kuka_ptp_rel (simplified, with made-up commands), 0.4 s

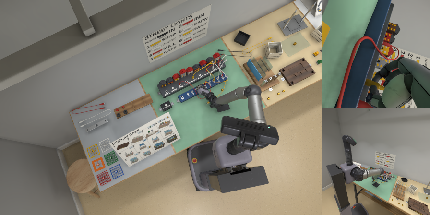R joints 87 17 38 95 -25 58 -97, 563 5 40, 84 -19 -52, 34 92 22, 1, tips 12 29 91, 16 47 93, 5 38 52, -9 36 47. Torso joints 819. Base. Camera -15 272 1687, 28 3 -96, -20 -98 -9

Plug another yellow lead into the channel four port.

PTP_REL {A1 0.05, A2 0.07, A3 -0.04, A4 0.04, A5 -0.06, A6 -0.02, A7 0.04}
GRIP(0.0)
